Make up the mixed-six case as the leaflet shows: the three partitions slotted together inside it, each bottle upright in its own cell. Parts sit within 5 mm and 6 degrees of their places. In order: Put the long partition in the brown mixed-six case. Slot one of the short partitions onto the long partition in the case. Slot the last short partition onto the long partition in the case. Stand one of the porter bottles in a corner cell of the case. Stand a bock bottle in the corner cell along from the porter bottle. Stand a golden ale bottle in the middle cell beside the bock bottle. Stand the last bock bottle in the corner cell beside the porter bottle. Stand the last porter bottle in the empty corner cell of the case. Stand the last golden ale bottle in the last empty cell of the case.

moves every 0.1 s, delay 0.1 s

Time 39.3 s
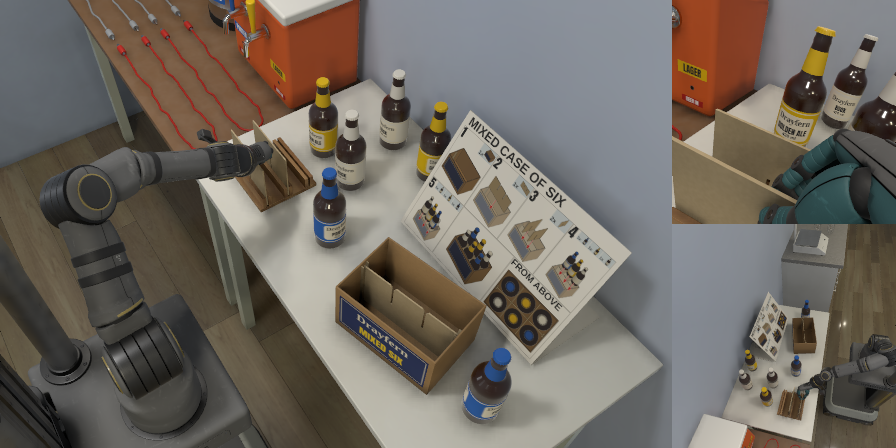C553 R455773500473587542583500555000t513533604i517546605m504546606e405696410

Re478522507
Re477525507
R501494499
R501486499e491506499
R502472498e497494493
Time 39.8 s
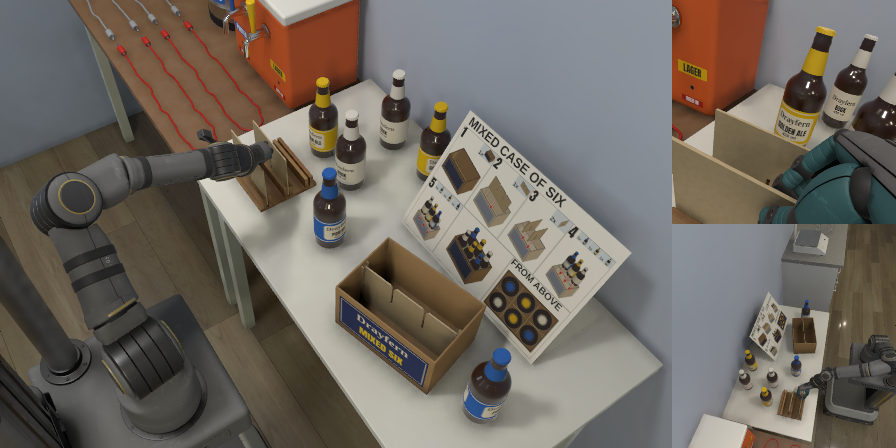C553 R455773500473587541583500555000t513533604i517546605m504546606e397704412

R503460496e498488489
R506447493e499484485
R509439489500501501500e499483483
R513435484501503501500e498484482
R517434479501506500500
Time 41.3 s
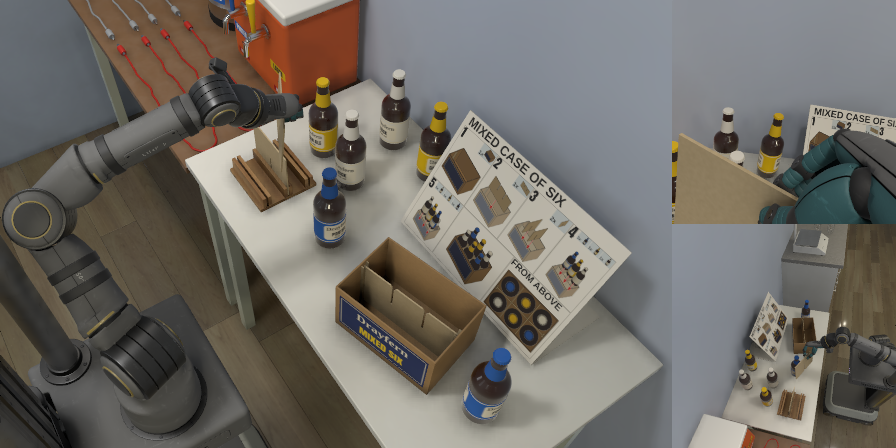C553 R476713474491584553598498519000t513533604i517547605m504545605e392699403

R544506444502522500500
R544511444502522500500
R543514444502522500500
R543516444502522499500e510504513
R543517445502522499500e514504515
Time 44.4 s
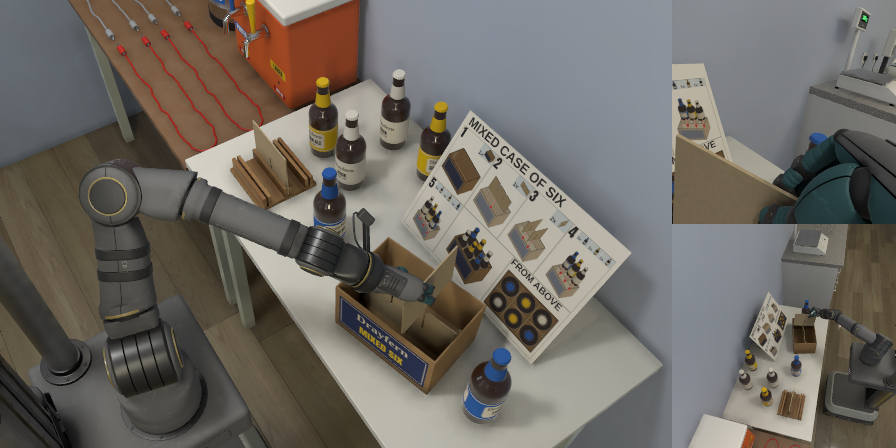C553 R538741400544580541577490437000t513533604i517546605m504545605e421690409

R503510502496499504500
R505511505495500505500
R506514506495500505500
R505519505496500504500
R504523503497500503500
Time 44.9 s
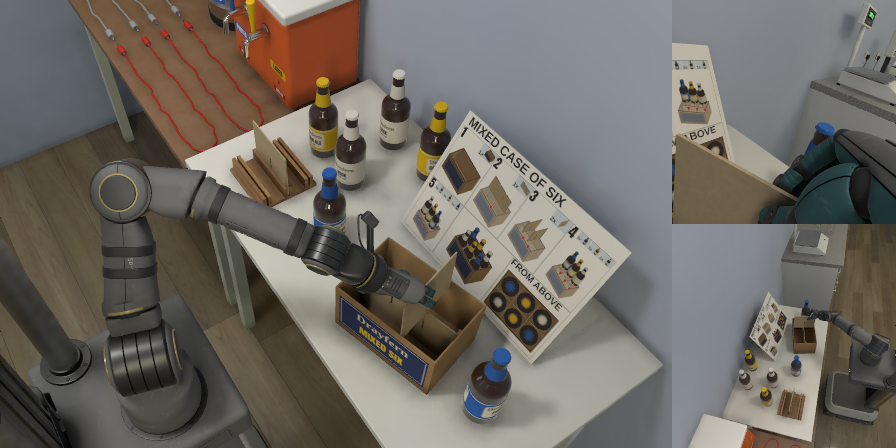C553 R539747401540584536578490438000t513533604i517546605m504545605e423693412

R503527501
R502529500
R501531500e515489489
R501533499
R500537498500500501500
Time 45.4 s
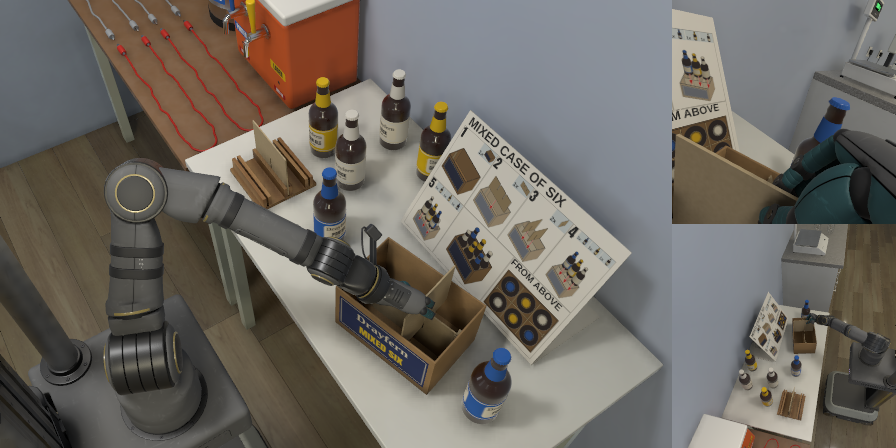C553 R540759402538586534578490438000t513533604i517546605m504545605e428692411

R500536498e539469445
R500529500500500500500
R500523502
R500517503
R500513501t500502500i500499500m500499500e510502500
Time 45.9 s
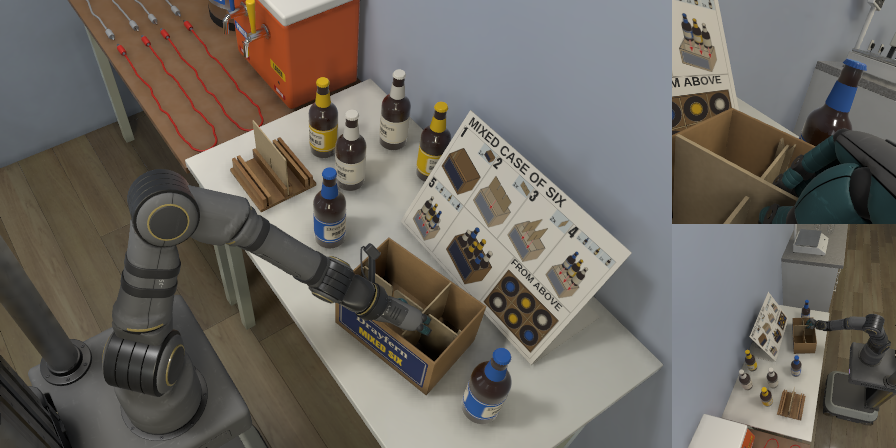C553 R540772401538586534578490438000t513533604i517546605m504545605e442683395

Rt500501500e504502503
Rt500499500i500501500m500501500
R501501500i500501500
Rt500498500i500502500m500502500
Rt500497500i500503500m500503500
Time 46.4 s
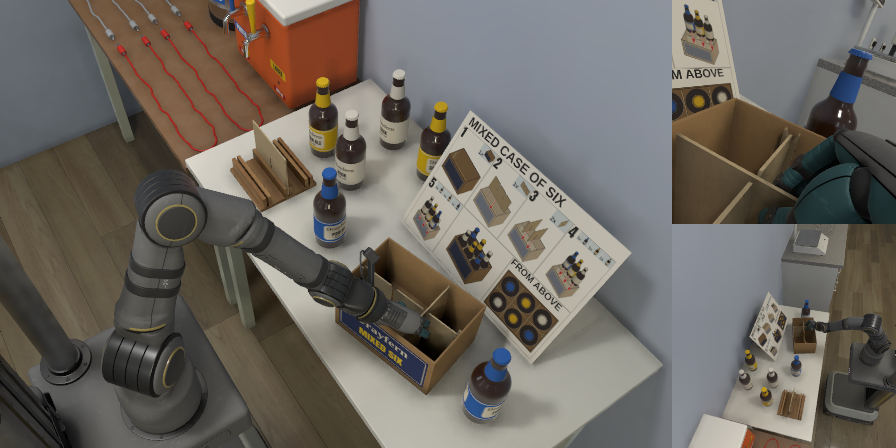C553 R539774402538586534578490438002t513532605i517547606m504546605e444683396

Rt500494500i500506500m500507500
Ri500505500
hold
hold
hold
hold
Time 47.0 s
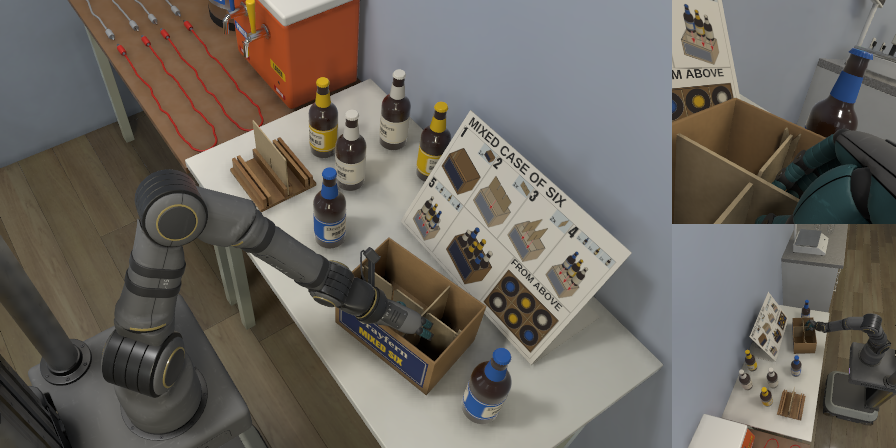C553 R540775402538586534578490438014t513526605i517553606m504553606e444684396

R500495501t500499500
R499489503e487501509
R498481510e474509526
R497476519e459527551
R496471533500499500500e448548568
R495469546500497499500e447558565
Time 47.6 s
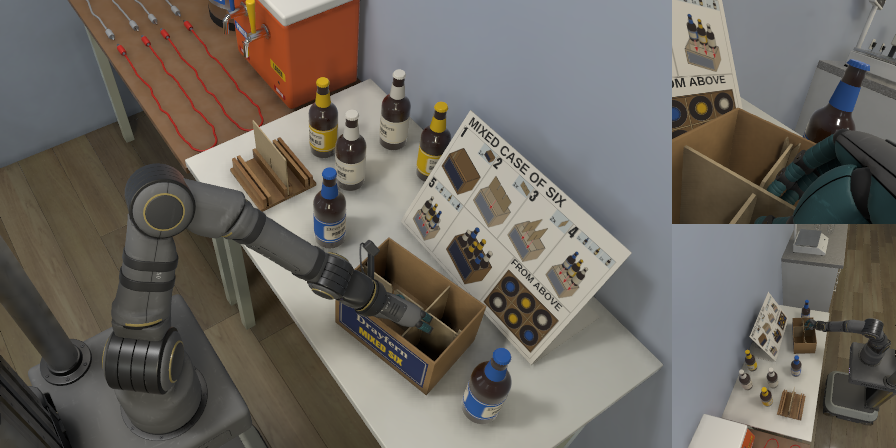C553 R539770404537586534578491438015t513525604i517553606m504553606e437686403

R492473557500495499500
R490481562500492500500
R488488564499489501500
R487491565499486501500
R486491565498483501500
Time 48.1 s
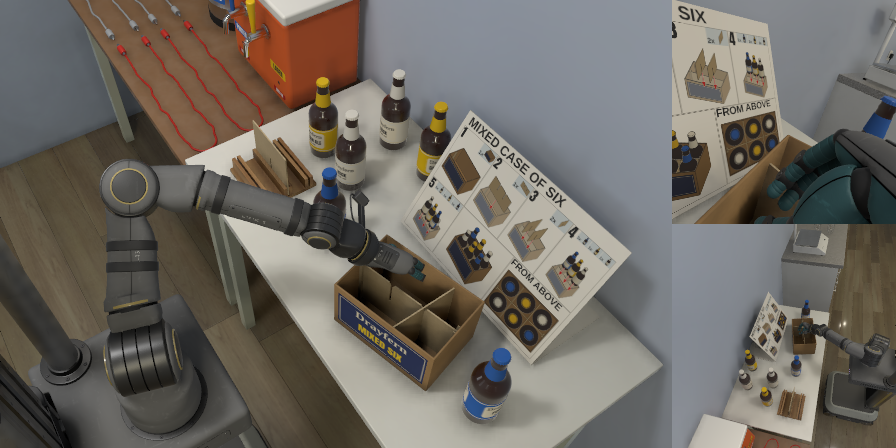C553 R535760426535586537583490445016t513525604i517554606m504553606e420705421

R485491564499480502500
R483491564498478502500
R481490563499477502500
R478490562498477502500e500492495
R475490560499477502500e501493496
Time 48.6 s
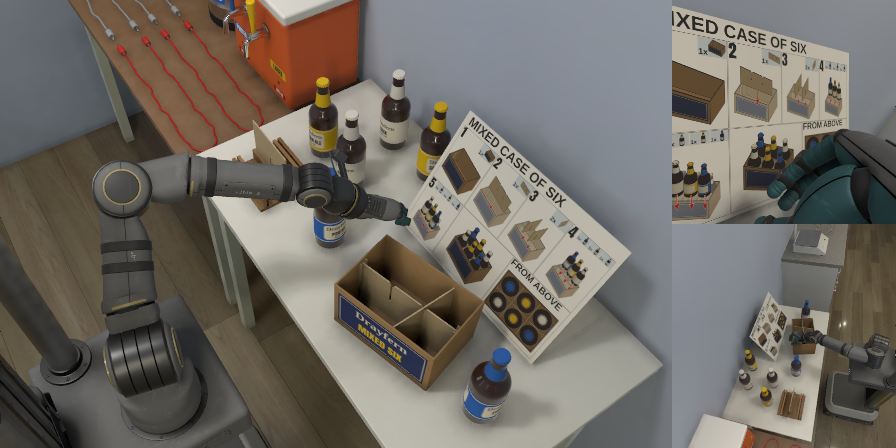C553 R527757454522588542595491470016t513525604i517554606m504553606e417704421

R471490558498477502500e500494496
R468489557499477502500
R463489553499477502500
R459489550499477503500
R453489544498477503500
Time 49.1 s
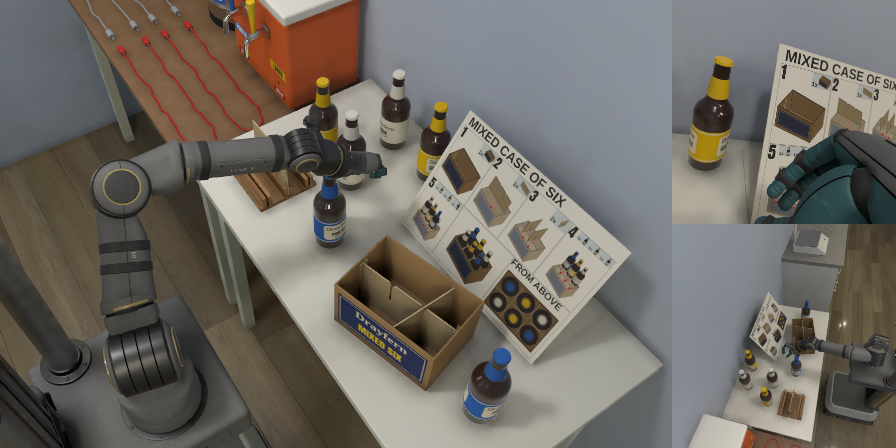C553 R514753478505590544600493502016t513525604i517554606m504553606e417702419

R450489540498477502500
R446489535498478502500
R444490533499478502500
R442492531499480502500
R443496530499482502500
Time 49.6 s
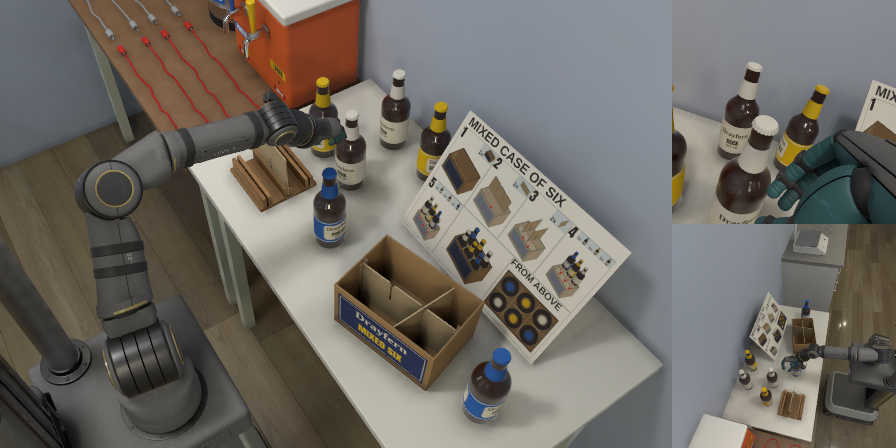C553 R492749495489591540594497534016t513525604i517554606m504553606e414698415

R448505527499485502500
R455514525499488502500
R466523520499491501500
R476528515
R486527509500497501500
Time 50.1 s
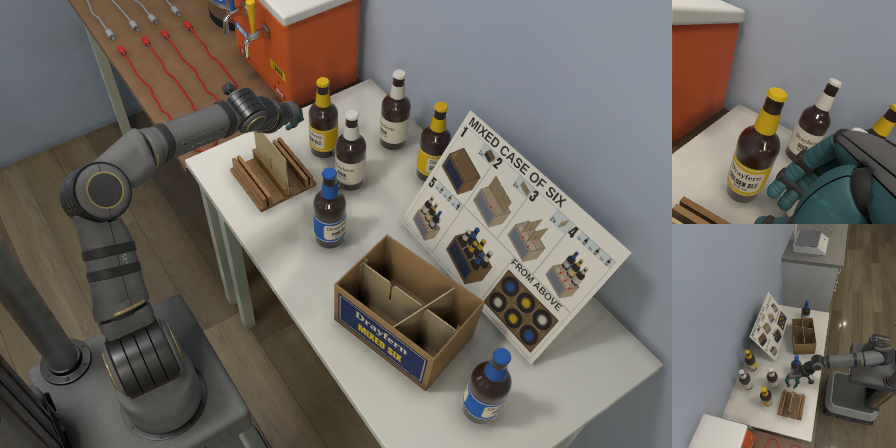C553 R471751506479591535585499553016t513525604i517554606m504553606e410698414

R494522504
R499514501
hold
hold
hold
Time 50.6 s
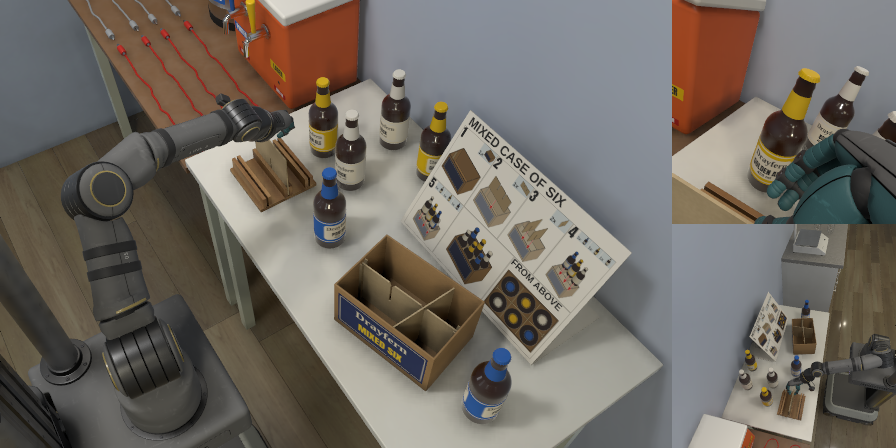C553 R467760508477591534583500555016t513525604i517554606m504553606e409700416

hold
R501506499
R502513499
R502523499
R502529500t500503500i500496500m500497500
R501529500t500505500i500494500m500494500
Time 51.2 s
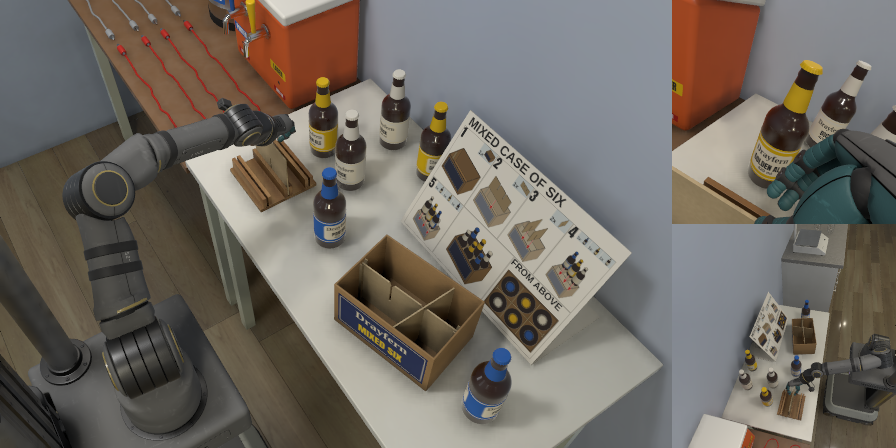C553 R467764508477591534583500555016t513525604i517554606m504553606e410701416

R501525499t500505500i500494500
R501515499t500505500i500493500m500494500
Rt500505500i500493500m500494500
Rt500505500m500494499
Rt500502500m500498499
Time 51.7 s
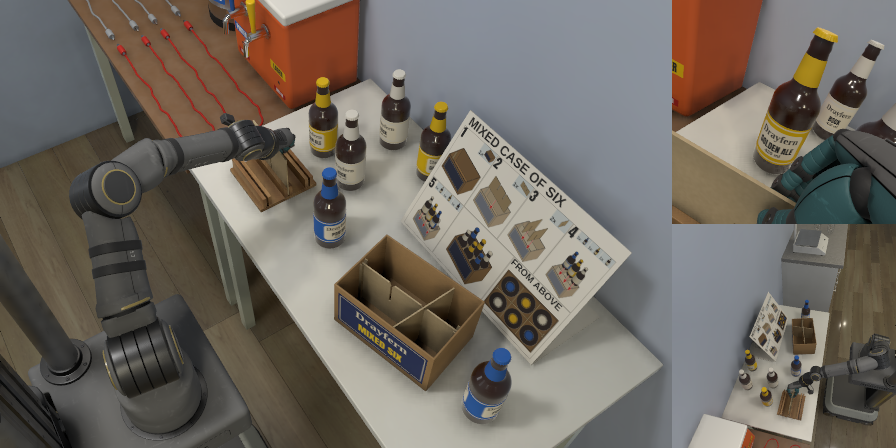C553 R467773508477591534583500555002t513531605i518546606m504546606e411703418

Rt500503499i500497499
hold
hold
R501494499
R501486499
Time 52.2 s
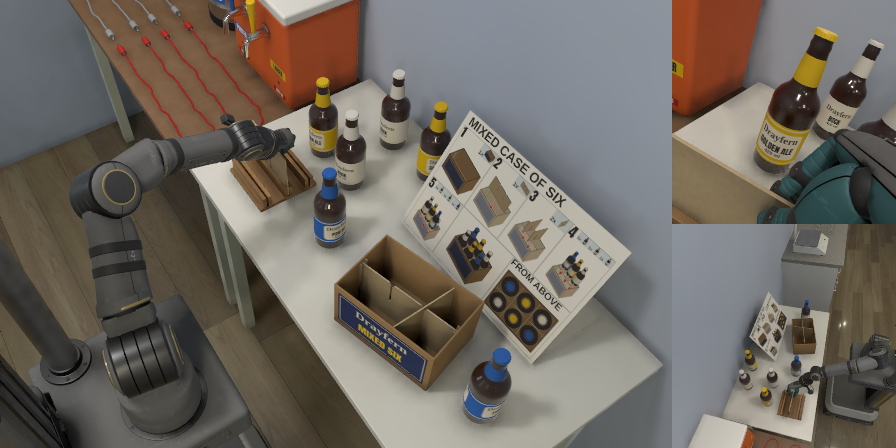C553 R467773508477591534583500555000t513531605i518543606m504544605e411703418

R501472498
R503460496
R505448492500501499500
R508441488500504500500
R509438483500507500500
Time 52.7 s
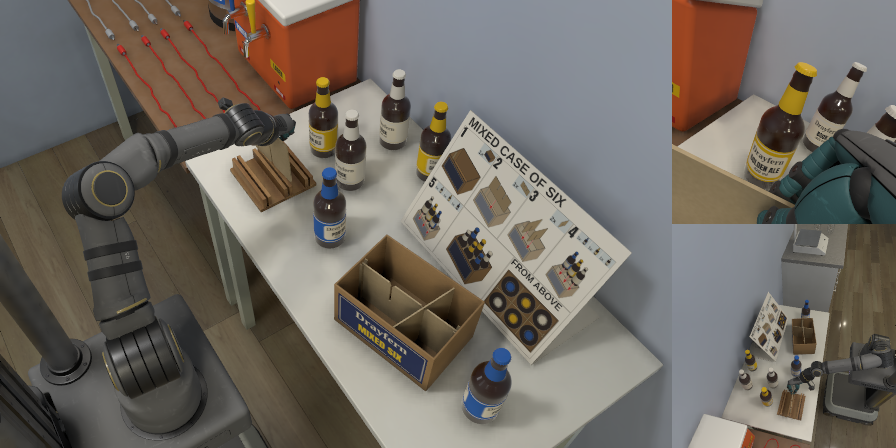C553 R468759507478591535584500555000t513531605i518542606m504545605e410700415

R511439480501511500500
R512444477501516500500
R513448476502519500500
R513454475502522500500
R514458474502523500500
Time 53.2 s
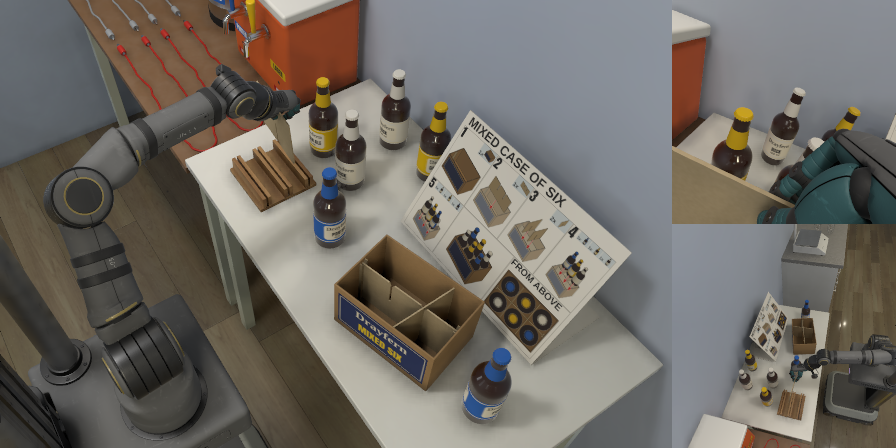C553 R473735498485591540593499538000t513531605i518542605m504545605e405696409

R515463472502524500500
R516467470502524500500
R518471468502524499500
R519475466502524499500
R520480464502524499500
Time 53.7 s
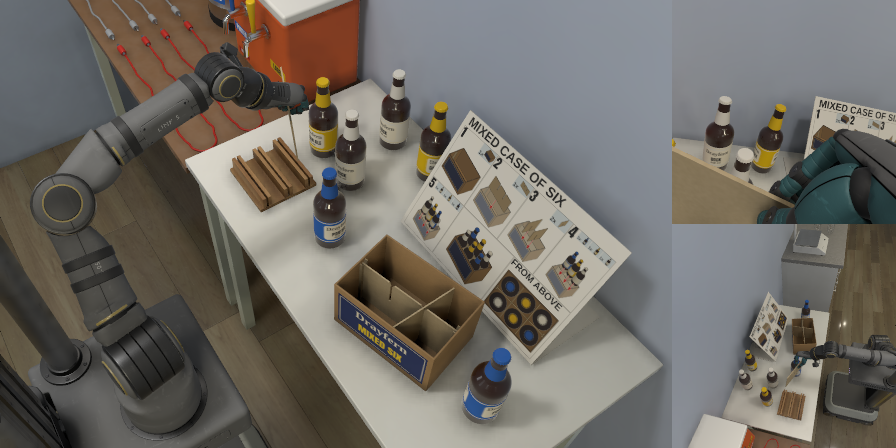C553 R480720487500589545600498504000t513531605i518542605m504545605e399698408

R521484462502524500500
R522489460502524500500
R523493459502524500500e497512509
R523497459502524500500
R524501458502524500500
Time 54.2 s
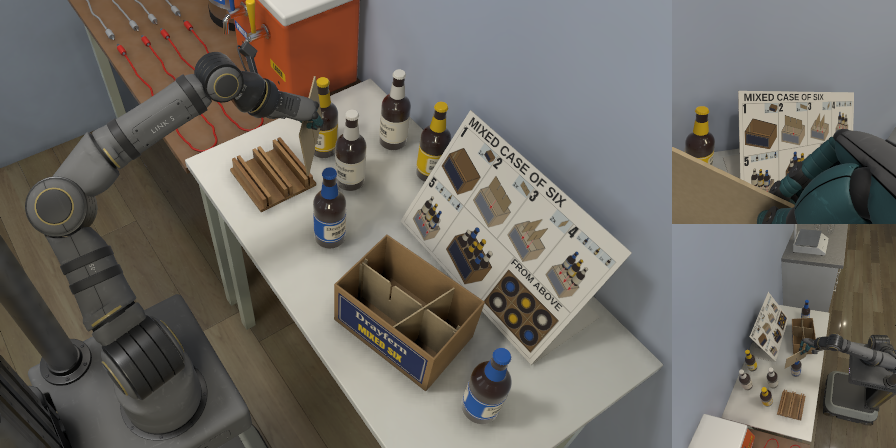C553 R489715471516588546595498470000t513531605i518542605m504545605e397701410

R525504456502523500500
R527506454502522500500
R528508451502520500500
R530509448501517500500
R532510444501512500500e507499503
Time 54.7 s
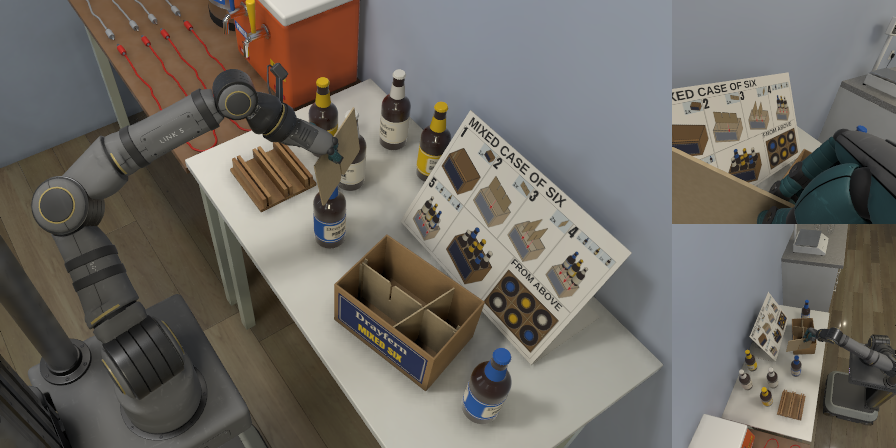C553 R499716454529586542583500444000t513531605i518542605m504545605e398705414

R534510441500508499500
R535512440
R535514441500502500500
R533519444
R530524449
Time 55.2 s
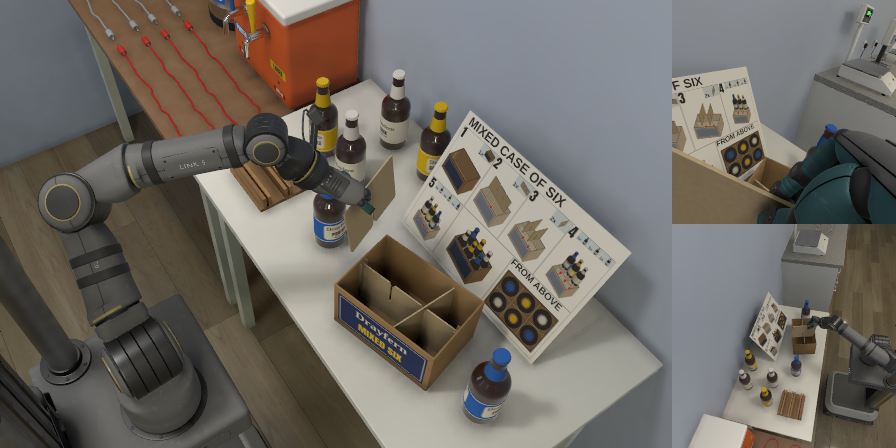C553 R513721431534586539576500435000t513531605i518542605m504545605e401702413

R524530459e513488496
R518532469
R511529481
R506522489
R503514495
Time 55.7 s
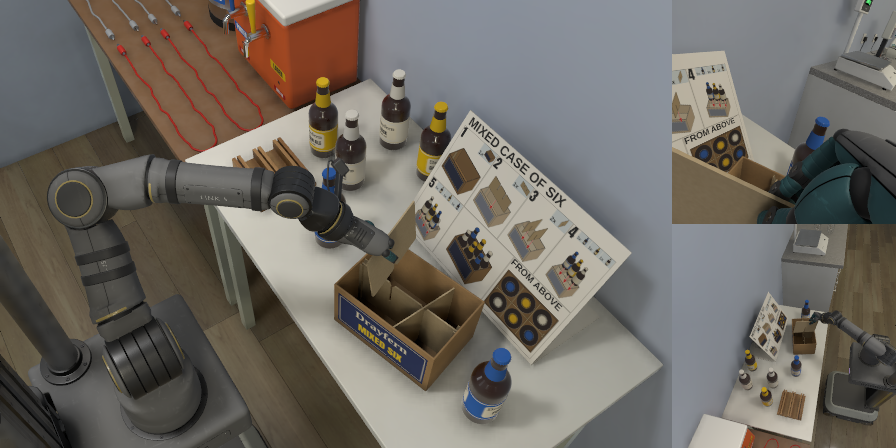C553 R523733414534586539576500435000t512531605i518542605m504545605e407696411

hold
hold
hold
hold
R502501500501503502500
R502503500502506503500
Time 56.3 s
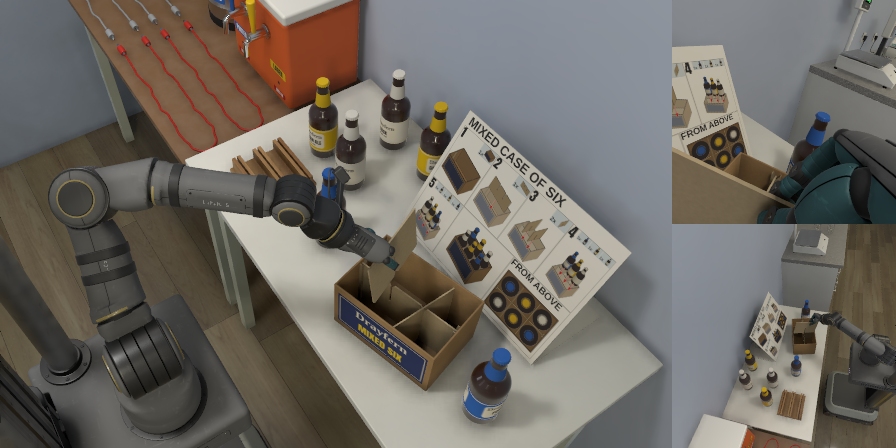C553 R523736414534586539576500434000t512531605i518542605m504545605e408696411

R503506500502508505500
R502509500502509505500t501504499m500498499
R502512500
R501514499501504502500
R499514498
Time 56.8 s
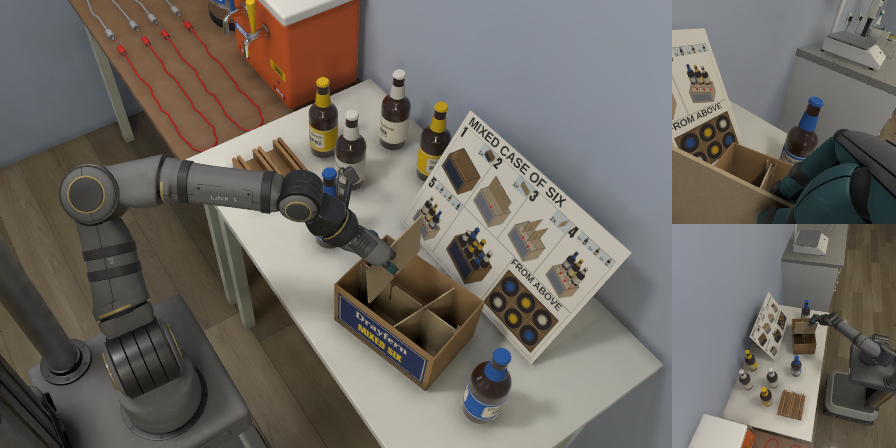C553 R524739414533587538568506427000t513530605i518542605m504544605e410698414

R499513497500500501500
R501511499498500502500
R503510502496500504500
R505511504495500505500
R506513506495500505500
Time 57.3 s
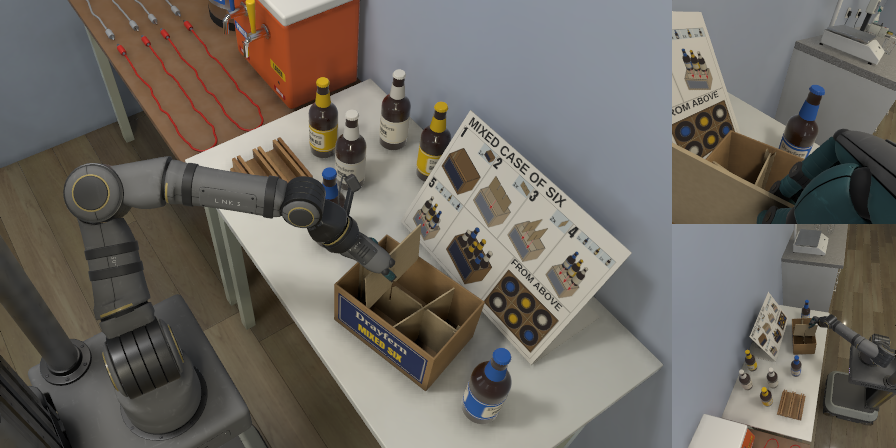C553 R523744413531588536568506427000t513530605i518542605m504544605e411699415

R505519504496500504500
R504523503
R502528502
R502530500
R501531500
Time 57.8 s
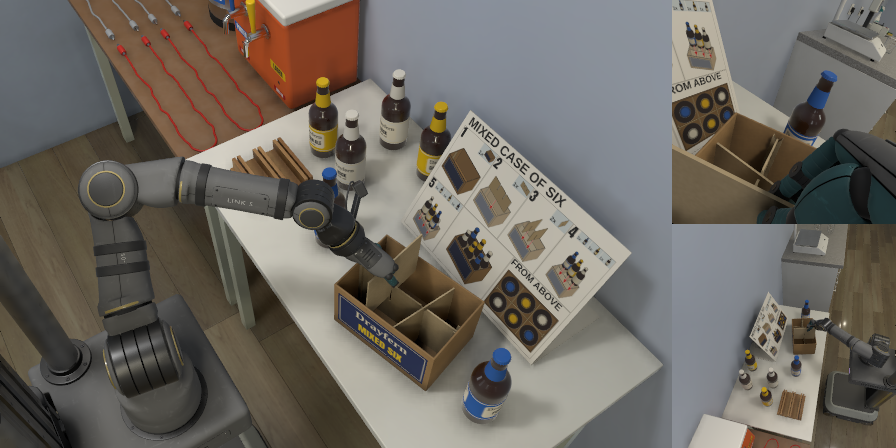C553 R525753415527591531567505426000t513530605i518542605m504544605e415701418

R501531500
R501533499
R501535499
R501533499
R500528500
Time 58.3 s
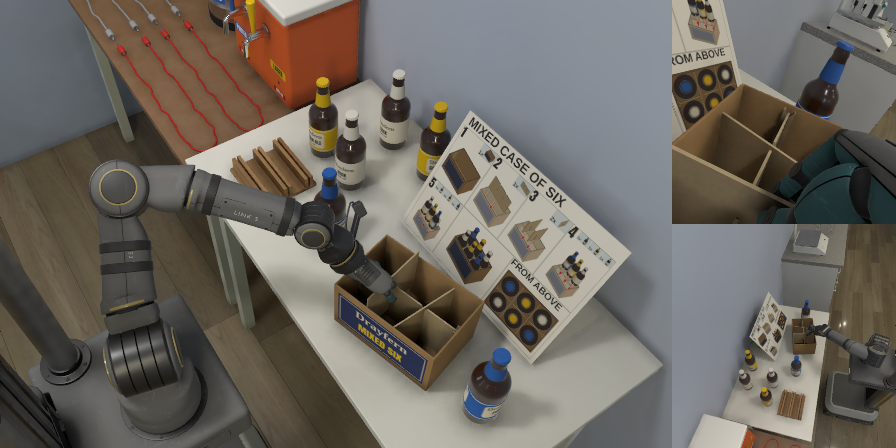C553 R525767415527591531567506426000t513530605i518542605m504544605e417703420

R500520500
R500513499t501503499
R501507499t500501500i500500501m500499500
Rt500499500m500501500
Rt500499500i500501500m500502500
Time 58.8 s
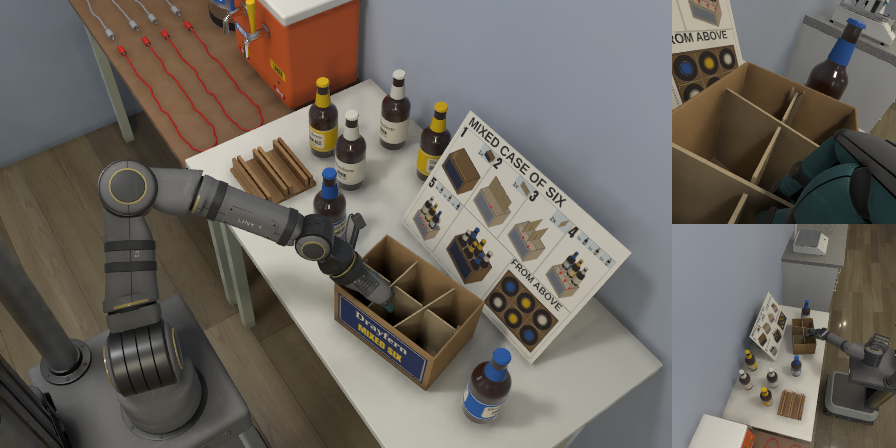C553 R525774415527591531567505426001t513530605i518543606m504544605e419704421

Rt500498500i500502501m500503500
Rt500497500i500503501m500503500
Rt500495500i500507500m500506500
Ri500512500m500506500
Rt500498499i500509499
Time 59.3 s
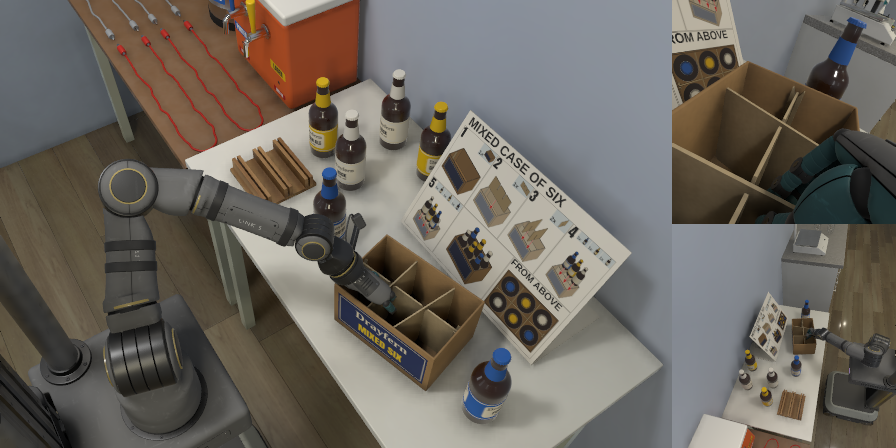C553 R525774415527591531567505426010t512526605i518547606m504549605e419704421

Rt500500499i500504499
Rm500501500
Ri500499500
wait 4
R500500499
hold
hold
hold
R501494499m500501500
